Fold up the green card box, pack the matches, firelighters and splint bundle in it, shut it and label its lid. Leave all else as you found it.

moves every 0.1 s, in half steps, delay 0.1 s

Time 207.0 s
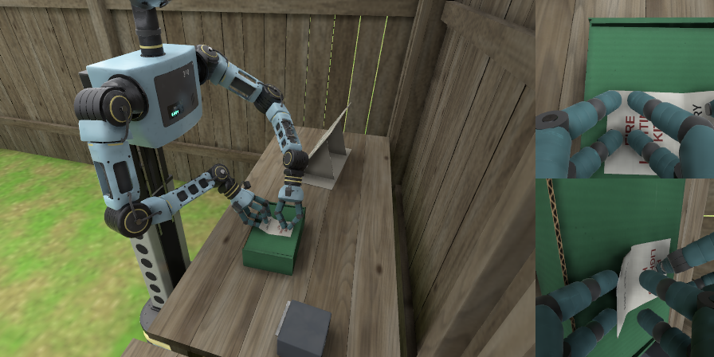C533 R492675450568571482569430482016t519487629i519519630m481518629r481487630e406629402 L513674443486582444403502526004t518510632i519490631m481491630r481510631e498600541

hold
Lm500494503
R500500500500500500500 L499500498
Ri500500501m500500501
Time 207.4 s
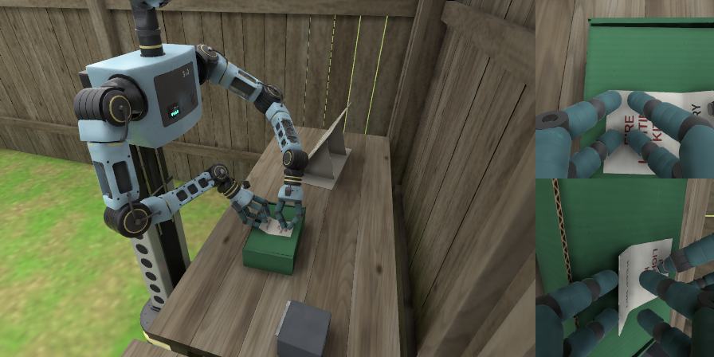C533 R492675451568571482569430482016t519487629i519519630m481518629r481488630e405629402 L513674443486582444404502526004t518510632i519490631m481490631r481509631e498600541

Rm500501501 L499500498
R501500497 Lr500501500
Ri500500501m500501501
R496498499 L499502503
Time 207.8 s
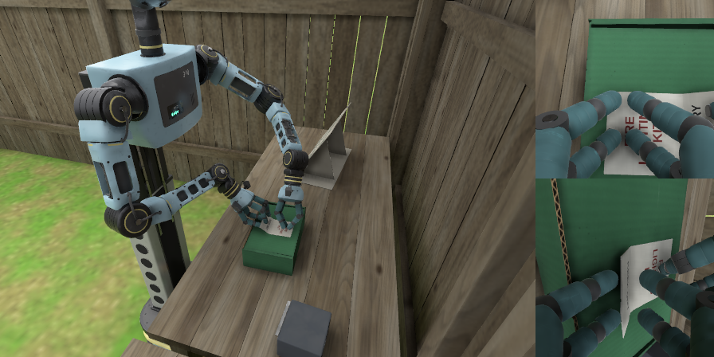C533 R492675450568572482569430482016t519487629i519519630m481519630r481489629e406629402 L513674443486582444404502526004t518510632i519490631m481489632r481509632e498600541

R494498500 L499508503
R492498501501502502500 L499512504m500496501
R490498501 L499514504
R500500500500500500500 L500500500500500500500m500496501
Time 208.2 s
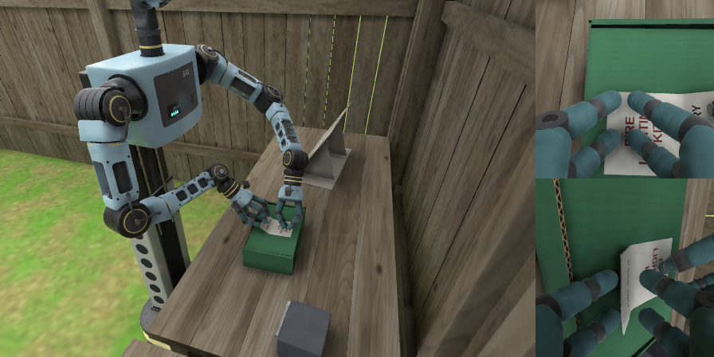C533 R491675450567572482569430482016t519487629i519520631m481520631r481489629e405629402 L513674443487582444404502526004t518510632i519490631m481489632r481510632e498600541

R504500499
Lm500497501r500501500
hold
hold
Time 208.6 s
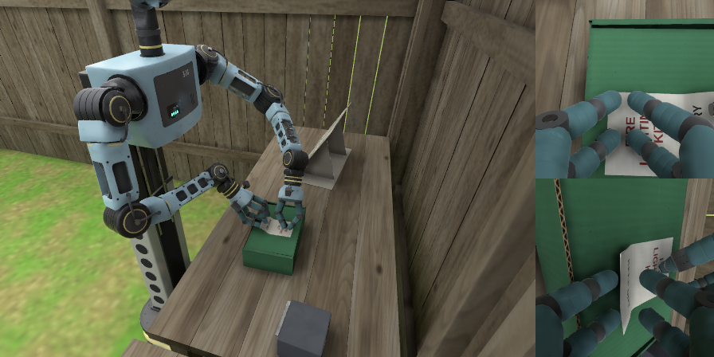C533 R492675450567572482569430481016t519487629i519520631m481520631r481489629e405629402 L513674442487582444404502526004t518510631i519490631m481489631r481510631e498600541

hold
R486494503501502502500t500491502i500502500m500502500r500490502 Lm500498501
R477488506501502504500t500479502i500514500m500513500r500478502 L494498502
R467480509t500469502i500525500m500525501r500467502 L482492508
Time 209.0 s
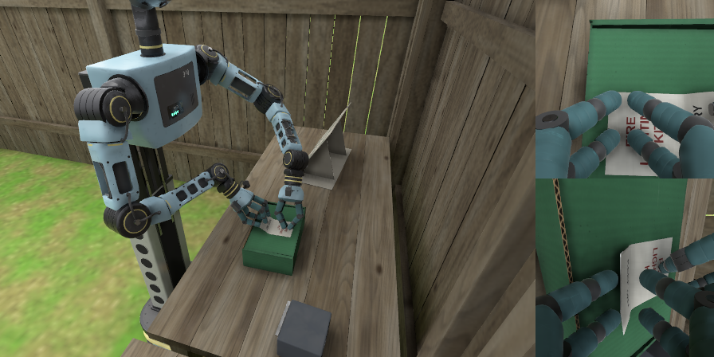C533 R491674450567572482569430481017t519486630i519520631m481520631r481488629e405629402 L513674442487582444404502526004t518510632i519490631m481488632r481510631e498600541

R461472509500500500500t500463500i500535499m500535500r500461500 L467488514502500499500
R452466502498500494500t500469499i500529500m500529500r500470500 L451490517m500501500
R447462487497500491500t500473497i500519499r500474498 L444500515m500502499
R446464453495500485500t500478496r500478497 L453512512m500503499
